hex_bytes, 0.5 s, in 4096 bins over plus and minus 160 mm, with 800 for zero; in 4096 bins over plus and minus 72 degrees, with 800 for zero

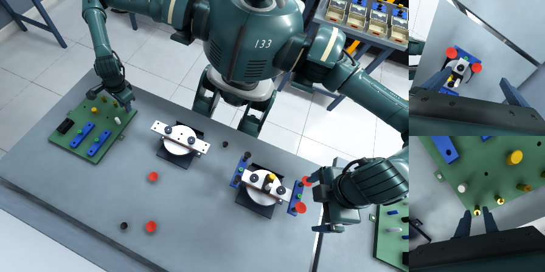R -267 705 485, -1 100 1, -76 -2 65, 27. L 310 541 97, 1 100 1, -11 1 -99, 110. Base. Camera 757, 5 89 46, 100 -6 0

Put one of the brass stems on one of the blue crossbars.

7FE7F98C9800800800C1E800800800800800800000800800800
